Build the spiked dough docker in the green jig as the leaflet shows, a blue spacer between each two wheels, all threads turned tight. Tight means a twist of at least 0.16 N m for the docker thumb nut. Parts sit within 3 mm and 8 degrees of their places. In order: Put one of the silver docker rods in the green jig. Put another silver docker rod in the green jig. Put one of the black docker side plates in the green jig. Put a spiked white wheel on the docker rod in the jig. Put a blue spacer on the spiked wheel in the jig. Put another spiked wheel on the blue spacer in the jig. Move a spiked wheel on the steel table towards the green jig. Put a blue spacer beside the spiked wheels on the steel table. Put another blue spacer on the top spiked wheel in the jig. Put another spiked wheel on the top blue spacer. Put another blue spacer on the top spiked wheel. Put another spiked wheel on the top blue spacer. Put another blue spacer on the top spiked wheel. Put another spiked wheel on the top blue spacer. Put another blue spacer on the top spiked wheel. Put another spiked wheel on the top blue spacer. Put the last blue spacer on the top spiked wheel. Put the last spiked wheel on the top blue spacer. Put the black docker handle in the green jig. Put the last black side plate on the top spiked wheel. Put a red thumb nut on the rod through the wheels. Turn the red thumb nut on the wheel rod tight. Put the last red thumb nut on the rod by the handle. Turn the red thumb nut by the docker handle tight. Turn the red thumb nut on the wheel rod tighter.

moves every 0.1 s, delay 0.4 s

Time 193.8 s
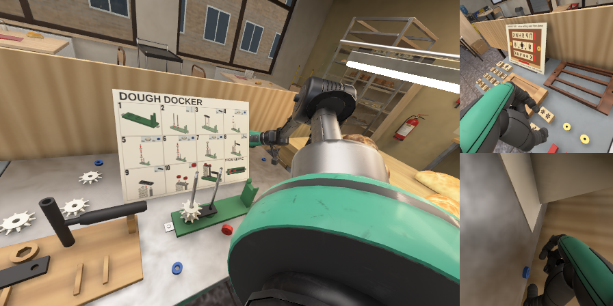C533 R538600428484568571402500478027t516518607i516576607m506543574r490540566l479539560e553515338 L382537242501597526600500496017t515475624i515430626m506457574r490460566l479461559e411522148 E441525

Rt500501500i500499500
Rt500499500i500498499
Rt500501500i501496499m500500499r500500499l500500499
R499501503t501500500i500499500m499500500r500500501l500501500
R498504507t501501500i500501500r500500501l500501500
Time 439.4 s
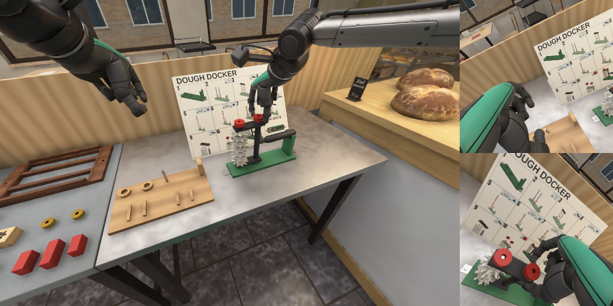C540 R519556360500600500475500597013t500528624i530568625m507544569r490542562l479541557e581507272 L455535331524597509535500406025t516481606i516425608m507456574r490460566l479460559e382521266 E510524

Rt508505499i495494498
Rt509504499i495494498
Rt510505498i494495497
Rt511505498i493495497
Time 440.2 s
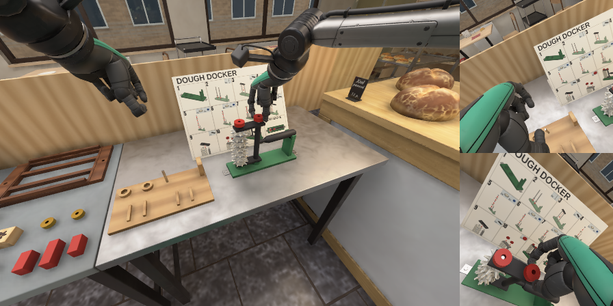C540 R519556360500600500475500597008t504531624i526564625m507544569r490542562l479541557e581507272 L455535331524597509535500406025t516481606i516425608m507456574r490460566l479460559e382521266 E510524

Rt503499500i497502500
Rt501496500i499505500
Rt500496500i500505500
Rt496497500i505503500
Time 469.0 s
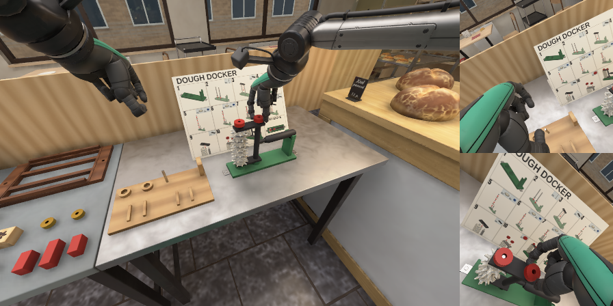C540 R519557360500600500475500597004t501534624i529562625m507544569r490542562l479541557e581507272 L455535331524597509535500406025t516481606i516425608m507456574r490460566l479460559e382521266 E510524

Rt511507498i493493498
Rt510509498i494492498
Rt508510497
Rt503499500i497502500
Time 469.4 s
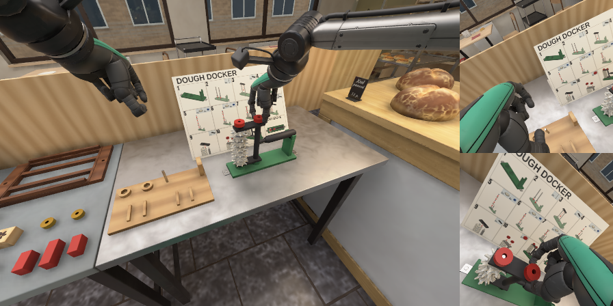C540 R519557360500600500475500597011t508529624i522566625m507544569r490542562l479541557e581507272 L455535331524597509535500406025t516481606i516425608m507456574r490460566l479460559e382521266 E510524

Rt502496500i499505500
Rt500495500i500505500
Rt496497500i505503500
R500500500t488501500i511499500
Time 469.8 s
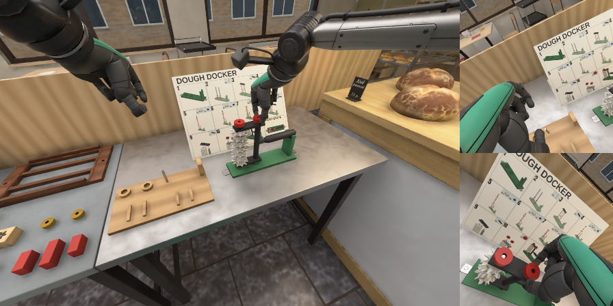C540 R519557360500600500475500597014t515528624i515568625m507544569r490542562l479541557e581507272 L455535331524597509535500406025t516481606i516425608m507456574r490460566l479460559e382521266 E510524

Rt484506500i515494500
Rt486508500i513492500
Rt494508499i506492499
Rt502510499i498491499
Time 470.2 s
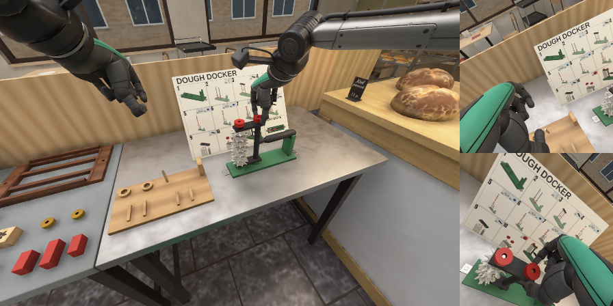C540 R519557360500600500475500597020t511524624i520572625m507544569r490542562l479541557e581507272 L455535331524597509535500406025t516481606i516425608m507456574r490460566l479460559e382521266 E510524

Rt507511499i494490498
Rt509507500
Ri496494498
Rt509504499i495494498
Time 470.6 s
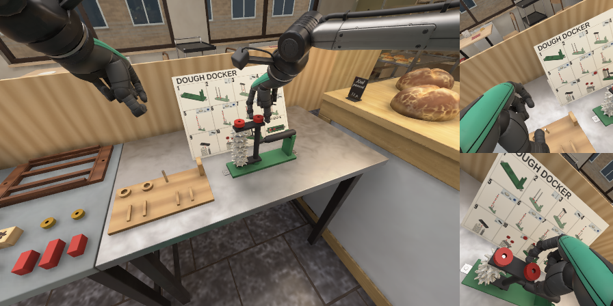C540 R519557360500600500475500597005t499534624i532562624m507544569r490542562l479541557e581507272 L455535331524597509535500406025t516481606i516425608m507456574r490460566l479460559e382521266 E510524

Rt510504499i494495498
Rt511504498i493495497
Rt511506498i493494497
Rt511507498i493493498
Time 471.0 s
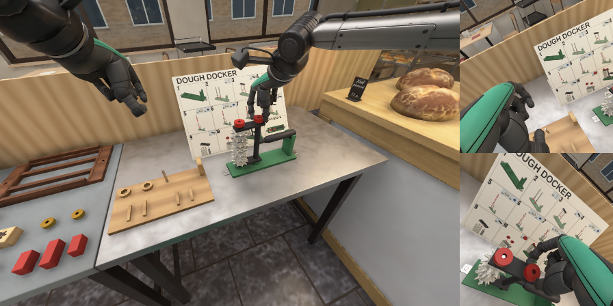C540 R519557360500600500475500597004t502534624i529562625m507544569r490542562l479541557e581507272 L455535331524597509535500406025t516481606i516425608m507456574r490460566l479460559e382521266 E510524

Rt511508498i494493498
Ri495492498
Rt504499500i496501500
Rt502497499i498504500
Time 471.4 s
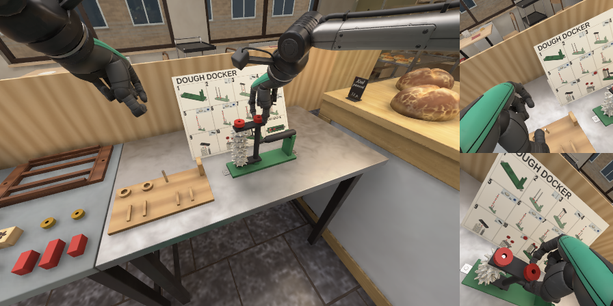C540 R519557360500600500475500597012t509529624i521566625m507544569r490542562l479541557e581507272 L455535331524597509535500407025t516481606i516425608m507456574r490460566l479460559e382521266 E510524

Rt501495499i499505500
Rt498497500i502504500
Rt492499500i509501500
Rt485504500i514496500
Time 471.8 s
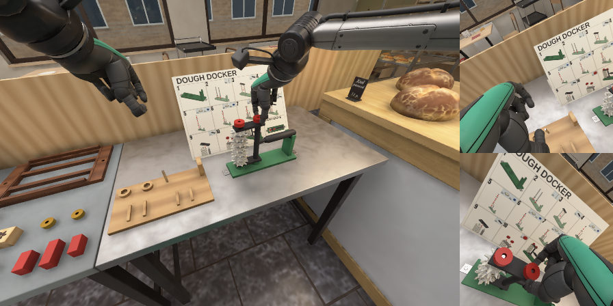C540 R519557360500600500475500597015t515527624i515569625m507544569r490542562l479541557e581507272 L455535331524597509535500406025t516481606i516425608m507456574r490460566l479460559e382521266 E510524

Rt485507500i515493500
Rt491508500i509492500
Rt499509500i501491499
Rt506511499i495490498
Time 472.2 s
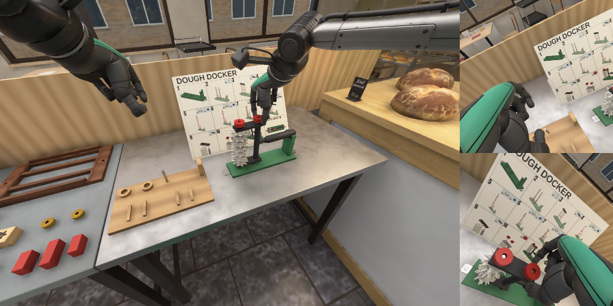C540 R519557360500600500475500597018t507525624i524571625m507544569r490542562l479541557e581507272 L455535331524597509535500406025t516481606i516425608m507456574r490460566l479460559e382521266 E510524

Rt508510499i494490498
Rt508506499i495494498
Rt508504500i495494498
Rt509504499i494494497
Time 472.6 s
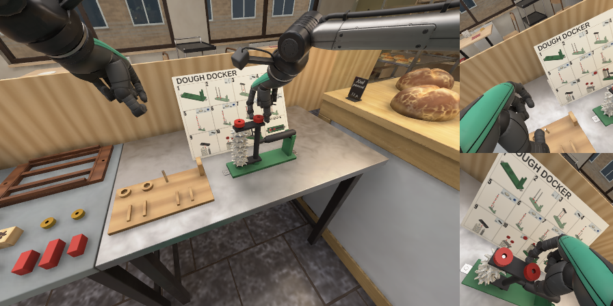C540 R519557360500600500475500597003t500535624i531561625m507544569r490542562l479541557e581507272 L455535331524597509535500406025t516481606i516425608m507456574r490460566l479460559e382521266 E510524

Rt510505498i494494497
Rt511505498i493494497
Rt512507498i493494498
Rt511508498i493493498
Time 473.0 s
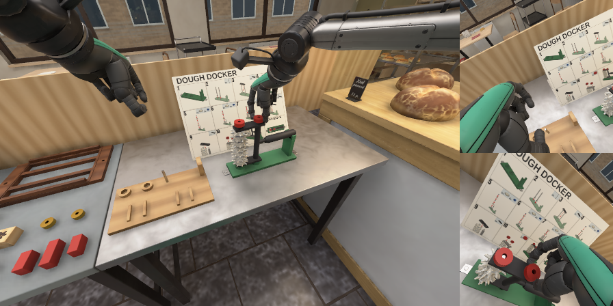C540 R519557360500600500475500597006t502533624i528563625m507544569r490542562l479541557e581507272 L455535331524597509535500406025t516481606i516425608m507456574r490460566l479460559e382521266 E510524

Rt510509497i495492498
Rt508510497i497491498
Rt503499500i498502500
Rt501496500i499505500
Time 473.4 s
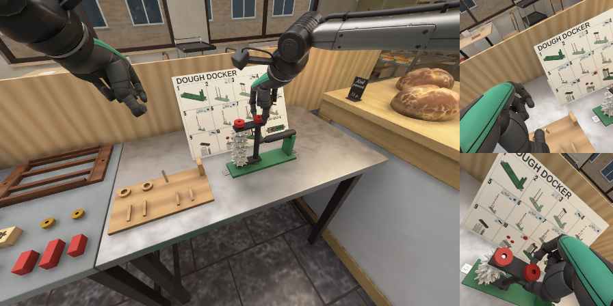C540 R519557360500600500475500597012t511528624i519567625m507544569r490542562l479541557e581507272 L455535331524597509535500406025t516481606i516425608m507456574r490460566l479460559e382521266 E510524

Rt499496500i500505500
Rt494497500i506503500
Rt487502500i512498500
Rt484506500i515494500
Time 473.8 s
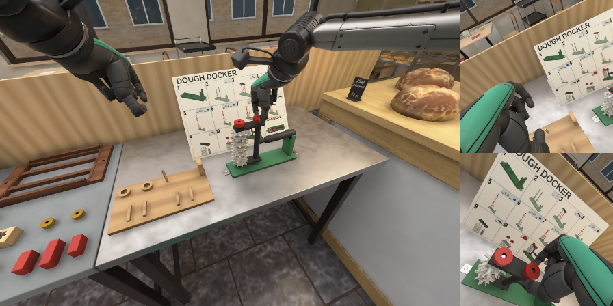C540 R519557360500600500475500597016t516526624i515570625m507544569r490542562l479541557e581507272 L455535331524597509535500406025t516481606i516425608m507456574r490460566l479460559e382521266 E510524

Rt488508499i512492499
Rt496509499i504492499
Rt503510499i497491498
Rt507510499i494490498
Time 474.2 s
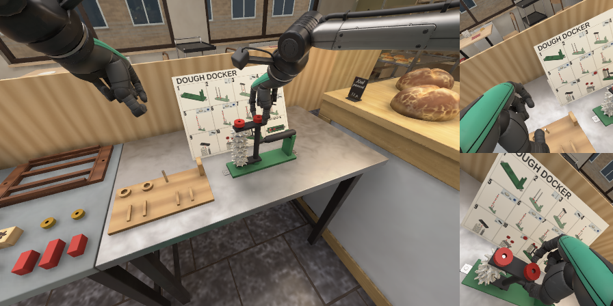C540 R519557360500600500475500597016t503526624i527570625m507544569r490542562l479541557e581507272 L455535331524597509535500406025t516481606i516425608m507456574r490460566l479460559e382521266 E510524

Rt508506500
Rt508505500i495494499
Rt509504499i495494498
Rt510504499i494494498
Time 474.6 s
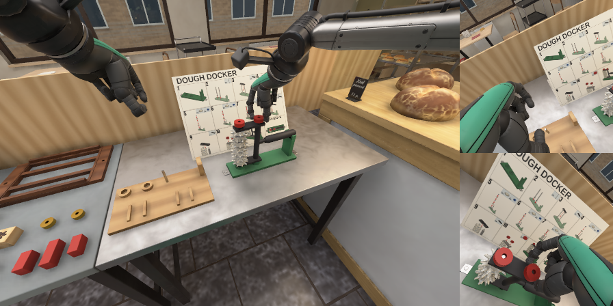C540 R519557360500600500475500597003t500535623i530561624m507544569r490542562l479541557e581507272 L455535331524597509535500406025t516481606i516425608m507456574r490460566l479460559e382521266 E510524

Rt511505498i494494497
Rt511506498i493494497
Rt511507497i493494497
Rt510509498i493493498
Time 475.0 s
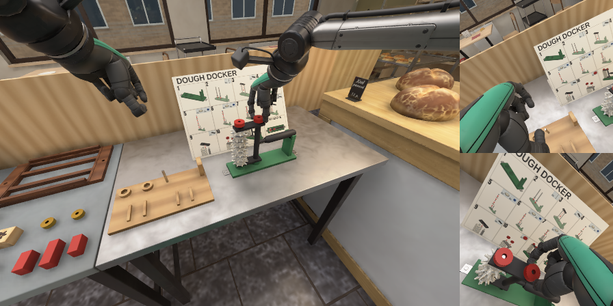C540 R519557360500600500475500597007t503532624i527563625m507544569r490542562l479541557e581507272 L455535331524597509535500406025t516481606i516425608m507456574r490460566l479460559e382521266 E510524

Rt509510497
Rt504499500i496501500
Rt502496500i498504500
Rt501495500i500505500
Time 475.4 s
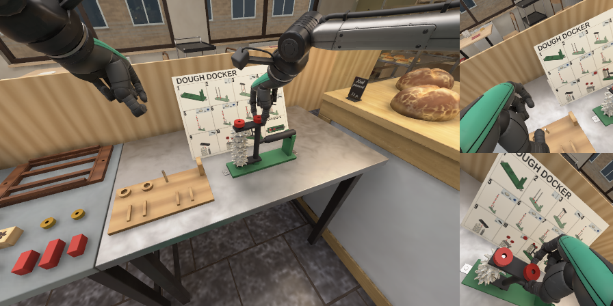C540 R519557360500600500475500597013t512528624i518567625m507544569r490542562l479541557e581507272 L455535331524597509535500406025t516481606i516425608m507456574r490460566l479460559e382521266 E510524

Rt497497500i504503500
Rt490500500i510500500
Rt484505500i514495500
Rt485508500i514493500
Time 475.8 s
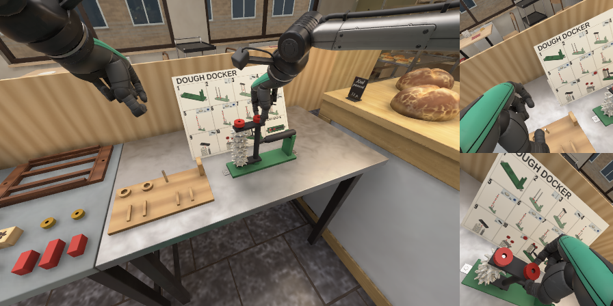C540 R519557360500600500475500597018t516525624i515571625m507544569r490542562l479541557e581507272 L455535331524597509535500406025t516481606i516425608m507456574r490460566l479460559e382521266 E510524

Rt492509500i507492500
Rt501510499i500491499
Rt507511499i495490498
Rt508509499i494490498
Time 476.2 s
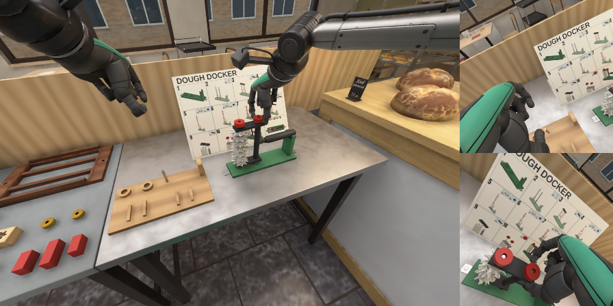C540 R519557360500600500475500597014t500527624i530568625m507544569r490542562l479541557e581507272 L455535331524597509535500406025t516481606i516425608m507456574r490460566l479460559e382521266 E510524

Rt508505500i495493498
hold
Rt508504499i495494497
Rt508505499
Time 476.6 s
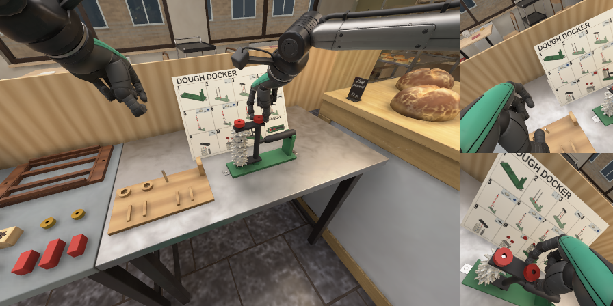C540 R519557360500600500475500597002t500536624i530561625m507544569r490542562l479541557e581507272 L455535331524597509535500406025t516481606i516425608m507456574r490460566l479460559e382521266 E510524

Rt508505499i495494498
Rt509506499
Ri496494498
Rt508507498i496493497
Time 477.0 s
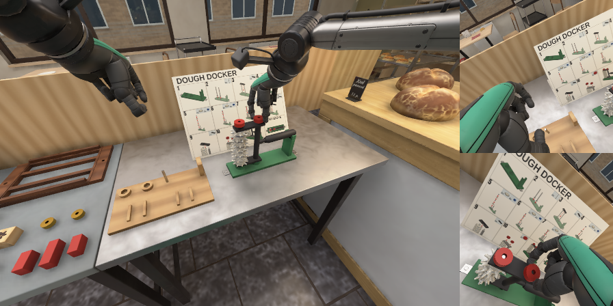C540 R519557360500600500475500597006t502533624i528563625m507544569r490542562l479541557e581507272 L455535331524597509535500406025t516481606i516425608m507456574r490460566l479460559e382521266 E510524

hold
Rt499498500i500503500
Rt497496500i502505500
Ri503504500
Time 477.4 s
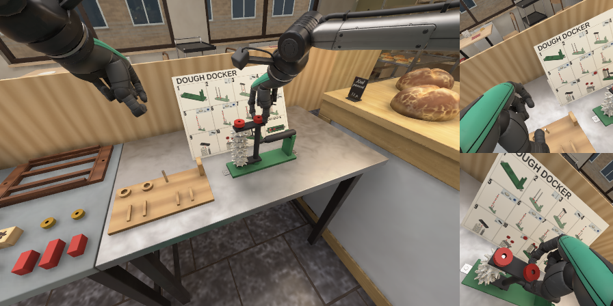C540 R519557360500600500475500597009t506531624i525565625m507544569r490542562l479541557e581507272 L455535331524597509535500406025t516481606i516425608m507456574r490460566l479460559e382521266 E510524

Rt496499500i504501500
R500500500t495502500i506497500
Rt493504500i506495500
Rt496505500i504495500
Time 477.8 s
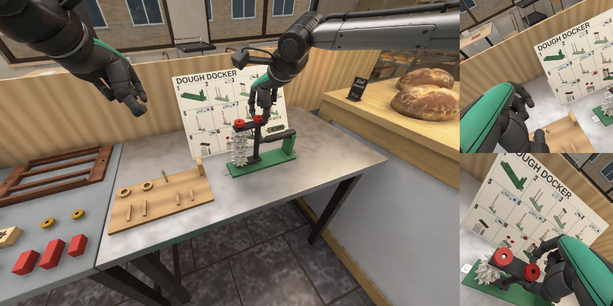C540 R519557360500600500475500597015t504527624i526569625m507544569r490542562l479541557e581507272 L455535331524597509535500406025t516481606i516425608m507456574r490460566l479460559e382521266 E510524

Rt501507499i499494499
Rt506509499i495491498
Rt508510499i493490498
Rt508505500i495493499
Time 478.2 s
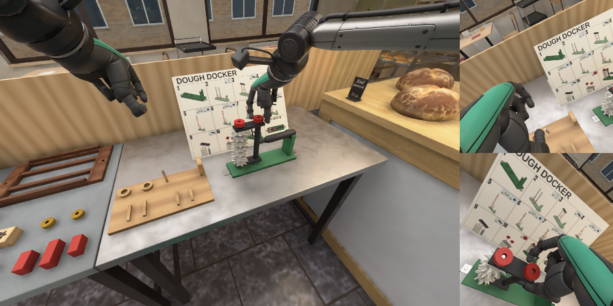C540 R519557360500600500475500597010t497530624i533565625m507544569r490542562l479541557e581507272 L455535331524597509535500406025t516481606i516425608m507456574r490460566l479460559e382521266 E510524

Rt508505500
hold
Ri497493498
hold
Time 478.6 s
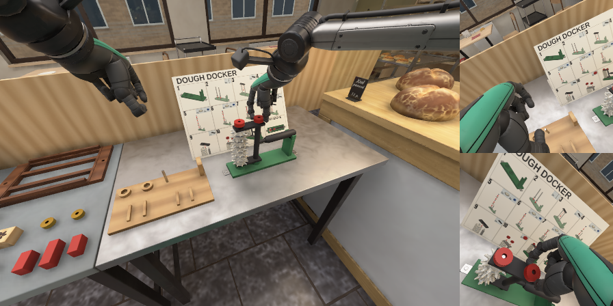C540 R519557360500600500475500597003t500535624i529562625m507544569r490542562l479541557e581507272 L455535331524597509535500406025t516481606i516425608m507456574r490460566l479460559e382521266 E510524

hold
Rt507506499
Ri496493497
hold
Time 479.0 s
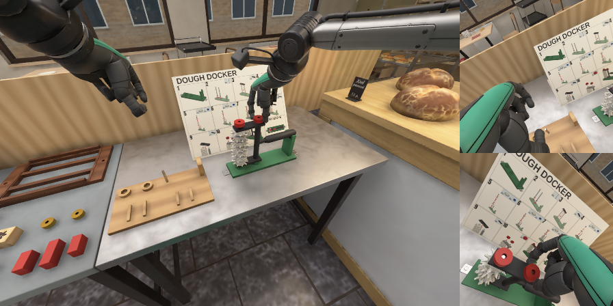C540 R519557360500600500475500597005t502534624i529562625m507544569r490542562l479541557e581507272 L455535331524597509535500406025t516481606i516425608m507456574r490460566l479460559e382521266 E510524

Rt504507499i497493498
Rt500503499i501498499
Rt496498500i504502500
Rt497496500i503504500
Rt501494500i497506500
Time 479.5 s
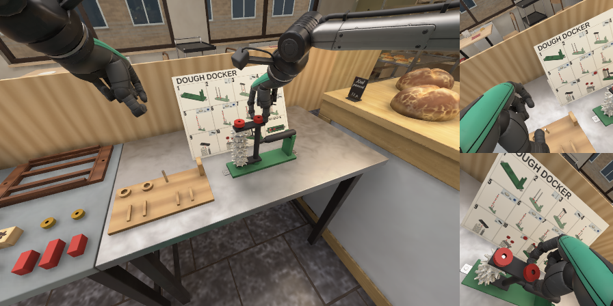C540 R519557360500600500475500597006t503533624i528563625m507544569r490542562l479541557e581507272 L455535331524597509535500406025t516481606i516425608m507456574r490460566l479460559e382521266 E510524

Rt509492500i490507500
Rt514493500i486506500
Rt501500500i499500500
Rt499500500i500499500m500500501
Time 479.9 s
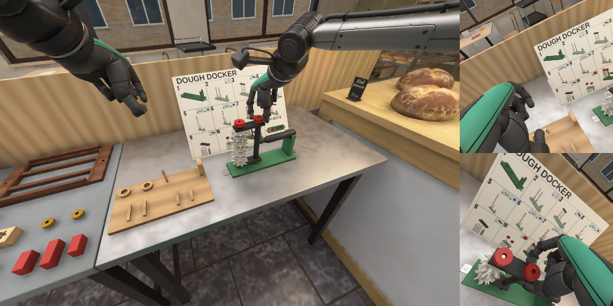C540 R519557360500600500475500597010t499531624i532566625m507544569r490542562l479541557e581507272 L455535331524597509535500407025t516481606i516425608m507456574r490460566l479460559e382521266 E510524

Rt505498500i496500500m499499505r500499503l500499502
Rl500498503
R500498499500499500500t506495500i495503500r500499503
R500492499500495500500i497503500m500500501
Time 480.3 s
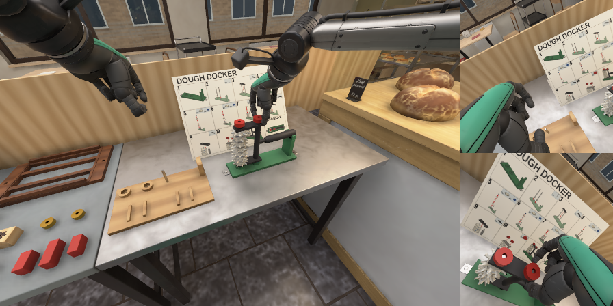C540 R519557360500600500475500597018t508525624i523571625m507544569r490542562l479541557e581507272 L455535331524597509535500406025t516481606i516425608m507456574r490460566l479460559e382521266 E510524

R500485500500491500500
R500484500500490500500
R500487500500492500500
R500493500
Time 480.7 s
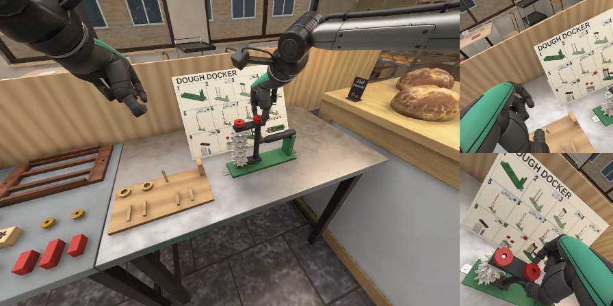C540 R519557360500600500473500596022t514521624i516573625m506543574r490540566l479539559e582507272 L455535331524597509535500406025t516481606i516425608m507456574r490460566l479460559e382521266 E510524

hold
hold
hold
hold
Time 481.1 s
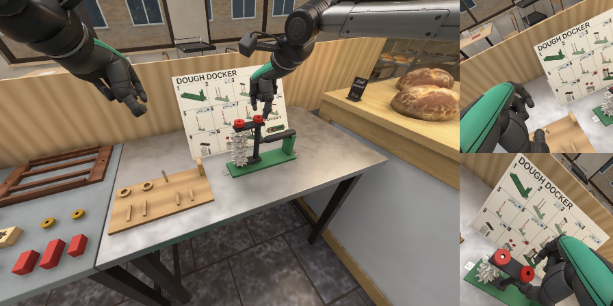C540 R519551360500600500462500592024t515520624i515574625m506543574r490540566l479539560e582508272 L455535331524597509535500406025t516481606i516425608m507456574r490460566l479460559e382521266 E510524

Rt500498501i500502501m500500501
Rt500491502i501510502m500501513
Rt500480501i503520501m499517536
Rt501474499i507525499m498541546
Rt501478497m501554533
Ri505510497m502541513
Rm502525502
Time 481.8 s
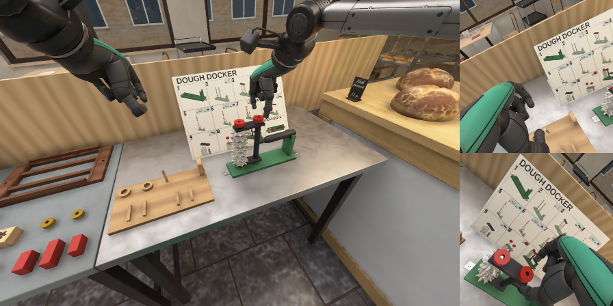C540 R519551360500600500462500592041t514510626i516586627m505545592r490540566l479539560e582508272 L455535331524597509535500406025t516481606i516425608m507456574r490460566l479460559e382521266 E510524

hold
hold
hold
hold
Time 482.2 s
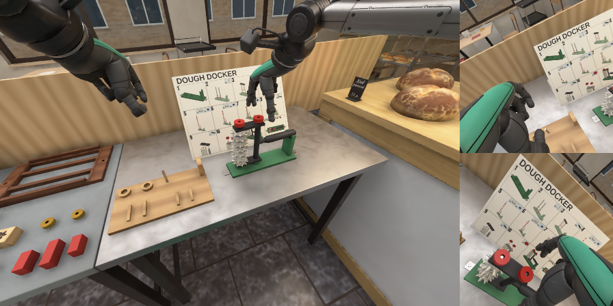C540 R519551360500600500462500592096t515489623i523602626m506601625r490540566l479539560e582508272 L455535331524597509535500406025t516481606i516425608m507456574r490460566l479460559e382521266 E510524

hold
R500499500500495500500t500504501i501502499m500499499
R500499500500489500500t500512502i501496500m500494500
R500500500500485500500t500517501i501491499m500489500
R500499500500483501500m500487500
R499500500500482501500t500510500i500496498m500488500e499509504
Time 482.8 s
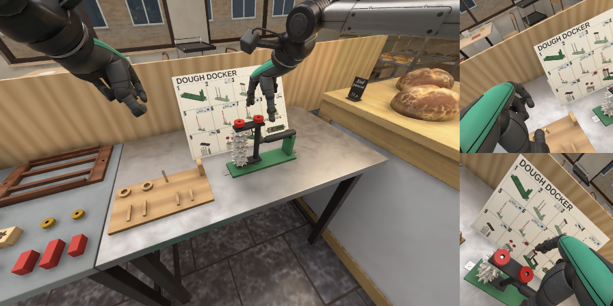C540 R519551360500600500461500592096t515488623i523601626m507606625r490540566l479539560e582508272 L455535331524597509535500406025t516481606i516425608m507456574r490460566l479460559e382521266 E510524

R499500500501482500500t499511500i500494499m500488500
R499499500501482500500i500489500m500488500
R500500500500482500500i500488500m500488500
R500500500500482500500t500503500i500495500m500495500
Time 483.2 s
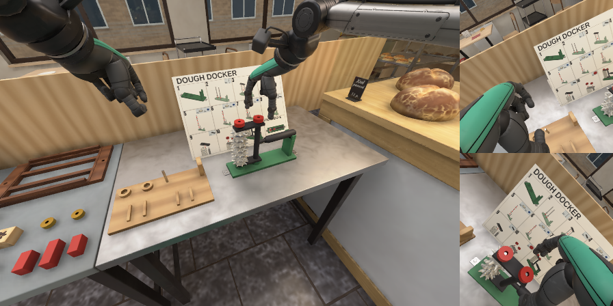C540 R519551360500600500441500581072t515505624i524591625m507593625r490540566l479539560e582513274 L455535331524597509535500406025t516481606i516425608m507456574r490460566l479460559e382521266 E510524

R499501500500482500500t500503500i500495500m500496500
R499503499500485500500i500496500
R499507499500490500500i500498500
R500513500500495500500t501506499i499497500m500496499r500500498l500501498
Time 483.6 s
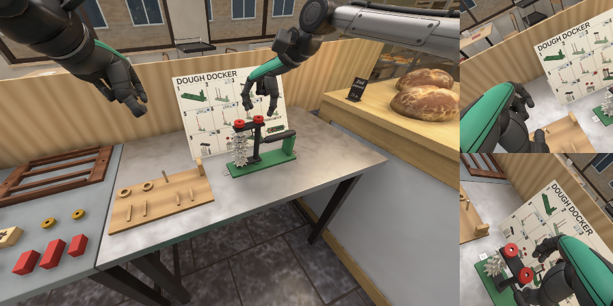C540 R519551360500600500422500563049t515515624i524580625m507578625r490540566l479539560e580517276 L455535331524597509535500407025t516481606i516425608m507456574r490460566l479460559e382521266 E510524

R500516500t501501500i500499500m500499500r499500500l500501500
R500511500m500501500r500500501l500500501
Rt500498500
hold
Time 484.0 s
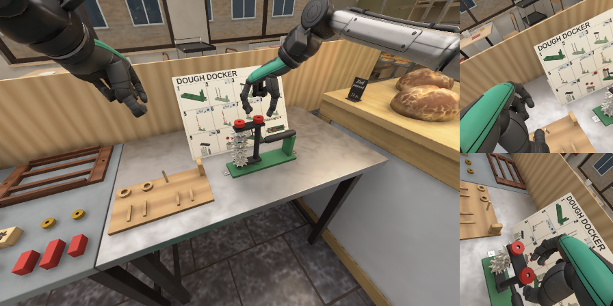C540 R518553360500600500412500547044t515517624i524576625m506575625r490540566l479539559e577521278 L455535331524597509535500407025t516481606i516425608m507456574r490460566l479460559e382521266 E510524

hold
R501500500t500503500i500497500m500498500
R501501500t500508500i500492500m500492500
Rt500512500i500488500m500488500
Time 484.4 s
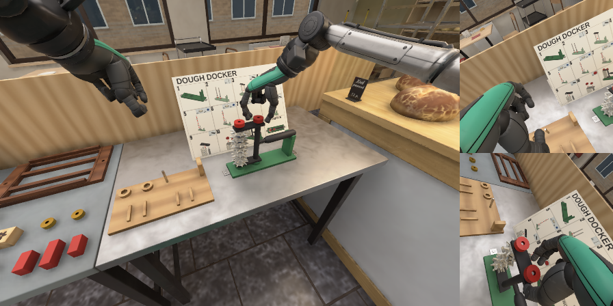C540 R518557360500600500411500546042t515518624i524575625m507576625r490540566l478539560e578522278 L455535331524597509535500406025t516481606i516425608m507456574r490460566l479460559e382521266 E510524

R500500500t500511500i500488500m500488500
Rt500510500i500495500m500490500
Rt500505499i499497499m500499499r500500499l501500499
Rt501517494i498492497m499494496r500500497l501500498
Rt503528489i498487495m499489494l501500497
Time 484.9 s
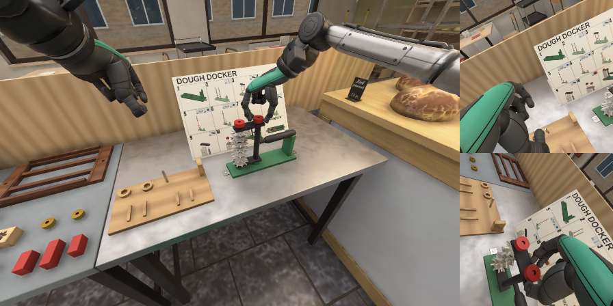C540 R518557360500600500411500546025t515526624i524566626m507566625r490540566l478539560e578522278 L455535331524597509535500406025t516481606i516425608m507456574r490460566l479460559e382521266 E510524

Rt503530488i498485495m499486494r500500497
Rt503530488i497483494m499485494r500500497l501500497
Rr500500497
Rm500485494r500500497l500500498
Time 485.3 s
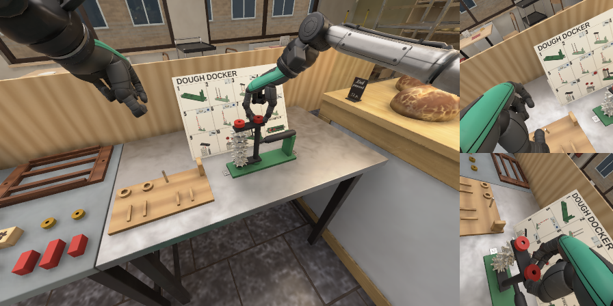C540 R518558360500600500411500546022t515528624i524565625m506565625r490540564l479539558e578523278 L455535331524597509535500406025t516481606i516425608m507456574r490460566l479460559e382521266 E510524

R500499500500501500500r500500497l500500498
R500500500500506500500e504494498
R500500499500512500500r500501498l500501498
R500499499500516500500
